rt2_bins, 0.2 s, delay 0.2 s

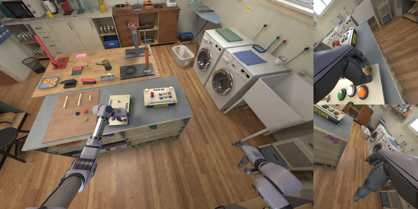R 399 -420 194, 0 0 -100, 100 0 0, 96, tips 15 -12 123, 26 105 124, 5 106 125, -16 106 122, -40 102 103. L 525 339 77, -1 1 -100, -57 82 1, 33, tips 15 -23 125, 23 -70 125, 5 -71 125, -12 -41 62, -27 -39 56. Base. Head 11 57. Camera 228 14 855, 53 11 -84, 20 -98 0

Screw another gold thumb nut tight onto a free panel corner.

0 128 128 128 128 128 128 0 128 128 128 128 128 128 128 128 128 128 128 128 128 128 128 128 128 128 128 129 206 172 128 128 128 128 128 128 128 128 128 128 128 128 128 128 128 128 128 128 128 128
